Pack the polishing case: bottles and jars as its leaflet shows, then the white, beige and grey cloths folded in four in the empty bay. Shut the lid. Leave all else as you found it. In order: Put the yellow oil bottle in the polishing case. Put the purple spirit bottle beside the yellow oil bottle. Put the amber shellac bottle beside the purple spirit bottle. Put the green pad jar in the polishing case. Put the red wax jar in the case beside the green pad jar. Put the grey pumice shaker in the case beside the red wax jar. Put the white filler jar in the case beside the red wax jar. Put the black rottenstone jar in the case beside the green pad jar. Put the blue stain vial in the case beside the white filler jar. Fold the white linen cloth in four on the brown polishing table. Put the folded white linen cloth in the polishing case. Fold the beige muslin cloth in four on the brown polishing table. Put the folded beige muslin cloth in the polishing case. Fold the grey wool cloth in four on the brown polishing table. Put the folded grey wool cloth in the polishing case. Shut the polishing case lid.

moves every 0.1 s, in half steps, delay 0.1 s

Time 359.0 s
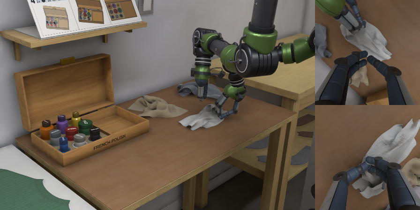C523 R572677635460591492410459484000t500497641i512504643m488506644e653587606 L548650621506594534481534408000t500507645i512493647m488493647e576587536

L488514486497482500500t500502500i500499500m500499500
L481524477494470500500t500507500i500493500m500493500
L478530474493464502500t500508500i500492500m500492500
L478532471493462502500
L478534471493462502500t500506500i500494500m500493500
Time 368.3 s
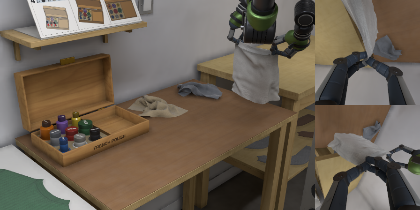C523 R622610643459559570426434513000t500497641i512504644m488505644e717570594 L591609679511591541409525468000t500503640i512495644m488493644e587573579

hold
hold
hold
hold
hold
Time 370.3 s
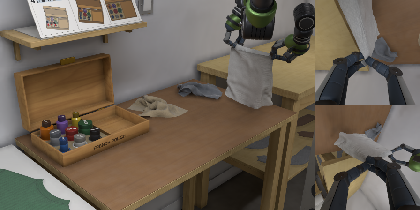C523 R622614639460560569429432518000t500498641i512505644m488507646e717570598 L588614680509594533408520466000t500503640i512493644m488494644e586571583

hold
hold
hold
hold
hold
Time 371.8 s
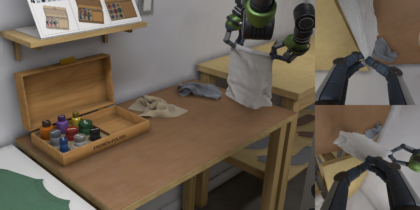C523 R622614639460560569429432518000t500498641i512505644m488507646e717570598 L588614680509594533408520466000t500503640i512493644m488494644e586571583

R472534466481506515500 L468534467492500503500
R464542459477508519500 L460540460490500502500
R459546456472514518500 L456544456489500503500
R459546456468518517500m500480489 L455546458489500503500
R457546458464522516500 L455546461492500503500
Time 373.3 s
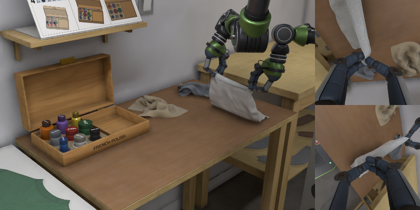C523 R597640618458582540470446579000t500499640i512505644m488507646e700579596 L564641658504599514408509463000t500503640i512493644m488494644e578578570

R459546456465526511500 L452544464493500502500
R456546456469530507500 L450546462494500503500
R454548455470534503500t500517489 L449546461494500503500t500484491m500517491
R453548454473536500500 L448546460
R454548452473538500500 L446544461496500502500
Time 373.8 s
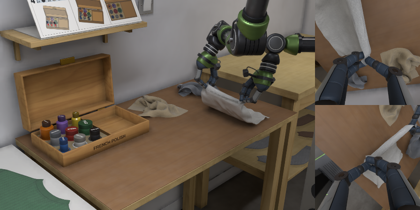C523 R588650610459586530491463593000t500500640i512504644m488508646e693582597 L554651649502600507407505462000t500502640i512493644m488493644e576580567

R454548452474538498500 L448546460496500502500i500518491
R454548452474538498500 L448544462496500502500
R454548452474538498500 L448546462497500503500t500484491
R456548454474538498500 L448544462497500503500
R457548455474536498500 L449544461497502503500m500518491
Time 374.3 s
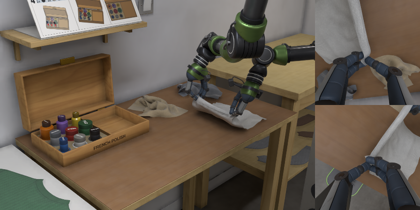C523 R577660601467591525517480597000t500500640i512504644m488508646e682585601 L544661641502600504407503462000t500502640i512492645m488493644e573581563

R459546456476534499500 L451542465496502502500
R465540462479530499500 L456536468t500484490i500519490
R472532469482526499500 L464528477497500503500
R481518479i500483491 L478518482
Ri500484492
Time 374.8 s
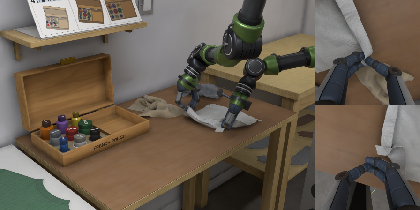C523 R569669593473595517539495592000t500502639i512502643m488502644e672587602 L534670634501600501407501463000t500502640i512493645m488493645e570582562

hold
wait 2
Rt500515490m500484491
hold
Rt500510494i500489494m500488494
R501494499t500508495i500491495m500491495 L497500497
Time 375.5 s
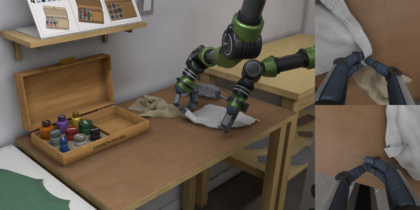C523 R567670592473595515542497591000t500502639i512502643m488502644e671587602 L533671632500600501407500463000t500502640i512493645m488493645e570582562

R503486497t500499500i500498499m500498499 L488500492
R504476496t500487504i500509502m500509502 L481502488
R504468496t500484505i500512503m500512503 L475502483
R504468496t500483505i500513503m500512503 L474504484
R504470496t500490503i500508502 L475502485
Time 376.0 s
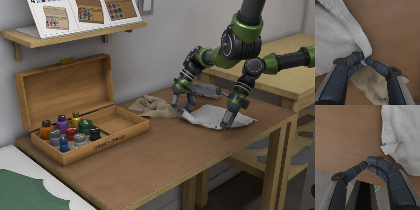C523 R568666591473595515542497591004t500489643i512510646m488511646e672587602 L530671631500600501407500463000t500502640i512493645m488493645e569582561

R508474500t500494501i500506501m500505500 L481500488t500486492i500516492m500516492
R520480508t500498500i500503500 L487498491t500495499i500508497m500508497
R533482520t500496500i500504500m500505500 L493498493t500510505i500495501m500495501
R545484528m500504500 L496496496t500515506i500491502m500491502
R551482531t500495501i500505500m500505500 L496496496t500520505i500487501m500487501
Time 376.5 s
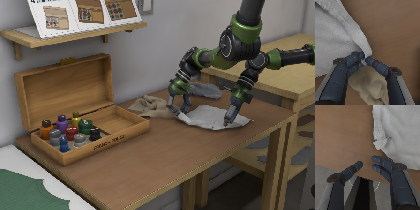C523 R571662593473595515542497591021t500480645i512518647m488519647e676586602 L526672629500600501407500462000t500506642i512491646m488491646e568582560

R554482533 L496496496m500490501
R554480533t500495500i500505499m500505499 L495498493
R552480535 L495498493t500505500i500494500m500494500
R554480533t500495500i500505500m500505500 L495496493t500505500i500494500m500494500
R554482533 L494496495
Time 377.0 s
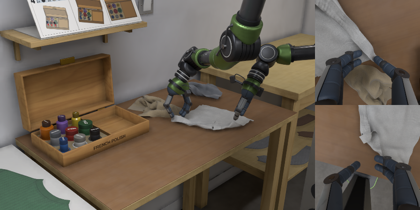C523 R582658600473595515542497591034t500474645i512524646m488525646e687584599 L525671628500600501407500463029t500524646i512478647m488478647e568582559

R552484535500504500500t500496500i500504500m500504500 L494490495
R551488536500510500500i500503500m500503500 L494478495
R554492539500516500500t500496500i500504500m500504500 L494464492t500502500i500498500m500498500
R560496544500520500500 L494454492
R566498550500522500500t500496500i500504500m500504500 L492446485500498500500t500503500i500497500m500497500
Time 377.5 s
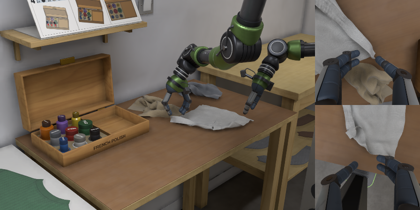C523 R593655608474595516547498588044t500468645i512530647m488530647e696581593 L524667627500600501407500463037t500528646i512474647m488473647e569583557

R570498554501524499500 L492444476500496500500
R569498555500524497500t500497500i500504500m500504500 L492448465503490500500t500505500i500495500m500495500
R561498551498524496500 L491456456507484501500
R554498547498522496500t500497500i500504500m500504500 L492464447507478501500t500506500i500494500m500494500
R551498545497520494500 L494472442509476503500
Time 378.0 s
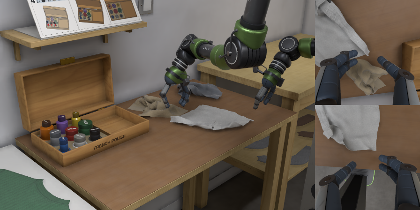C523 R607655620478596519561498579053t500465645i512534647m488534646e700577579 L522657621499600503410501457048t500533646i512468647m488468647e570585550

R547498544497520494500t500497500i500503500m500503500 L495476444507476501500t500505500i500494500m500494500
R543498539497518497500 L495480449507478501500i500496500
R532500530497514497500 L497484462504482501500
R520500516 L498490476
L498494490501496501500
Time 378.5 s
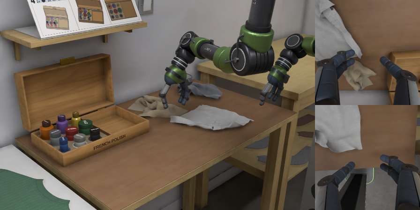C523 R616655628482597519571499571059t500461645i512537646m488537646e693576568 L521652611498600508418503443059t500538646i512463647m488462647e574587540

R504500501501500499500
hold
hold
hold
R496500499504484498500
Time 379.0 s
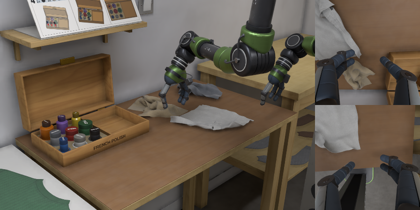C523 R616655629483597519571498570059t500461645i512537646m488537646e692576568 L520652610497600508418502443059t500539646i512462647m488462647e574587539

R492500500510470495500
R489502500511458494500
R486502501512454492500
R487502499512452492500
R487502499512452492500
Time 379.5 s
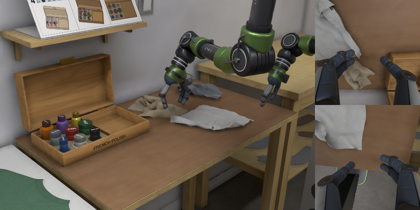C523 R614655629482596522552491585059t500461645i512537646m488537646e692578571 L520652610497600508418502443059t500539646i512462647m488462647e574587539

R487502499512452492500
R487502499512452492500
R487502499514452494500
R487502499514454494500
R487502499512454492500
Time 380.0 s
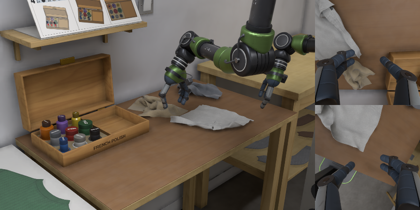C523 R611656629478595524519480596059t500461645i512537646m488537646e691580577 L520652610497600508418502443059t500539646i512462647m488462647e574587539

R489502500512454492500
R489504500512452492500
R489504500512452492500
R487504499512452492500
R487504499512454492500
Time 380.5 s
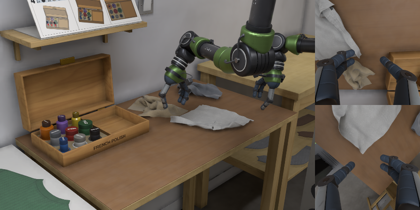C523 R608657630475594525485471594059t500461645i512537646m488537646e689582583 L520652610497600508418502443059t500539646i512462647m488462647e574587539

R490504499512454492500
R489506500511454494500
R486508501510452493500
R480510501507452490500
R477512504504452487500
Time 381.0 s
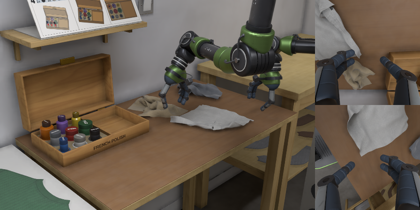C523 R606658630471593523453465581059t500461645i512537646m488537646e686583587 L520652610497600508418502443059t500539646i512462647m488462647e574587539

R476516502501452487500
R477516504499454486500
R479518502499454486500
R480518501501454484500
R480518501501452487500
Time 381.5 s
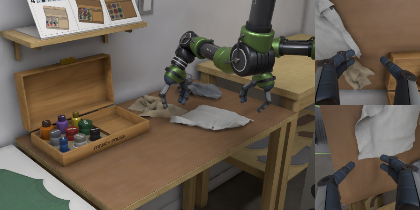C523 R601662630474596514425471559059t500461645i512537646m488537646e678586594 L520652610497600508418502443059t500539646i512462647m488462647e574587539

R479518502501452487500
R479518502501452487500
R479518502502452486500
R479518502502452486500
R482520502501452487500
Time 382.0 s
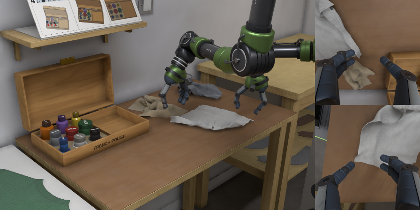C523 R596666631480598507407479529059t500461645i512537646m488537646e669587599 L520652610497600508418502443059t500539646i512462647m488462647e574587539

R483520501501456487500
R489514500501468490500
hold
hold
hold
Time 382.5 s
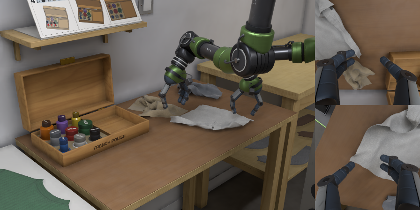C523 R593669631486599503401486505059t500461645i512537646m488537646e662587602 L520652610497600508418503443059t500539646i512462647m488462647e574587539

hold
R497518500498496493500
R493536502497490483500
R492542500496490480500
R496536499498492482500
R499522499498496487500
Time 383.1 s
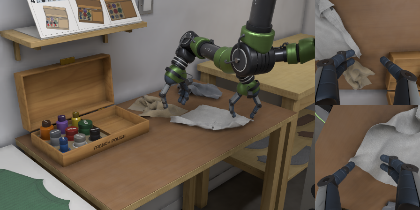C523 R593674631493600501400493501059t500461645i512537646m488538646e655587604 L520652610497600508418502443059t500539646i512462647m488462647e574587539

hold
hold
R504506498t500506500i500496500m500496500
Rt500512498i500491499m500491499
Rt500518497i500486498m500486498
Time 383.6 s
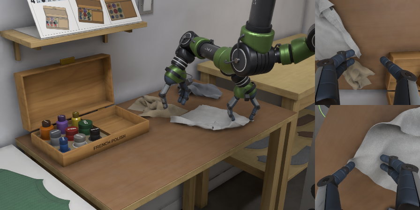C523 R592676631499600500400499500058t500462645i512537646m488537646e650586606 L520652610497600508418503443059t500539646i512462647m488462647e574587539

Rt500519496i500485497m500485497
Rt500511498i500489499m500490499
Rt500504500
Rt500499502i500498501m500498501
Rt500498502
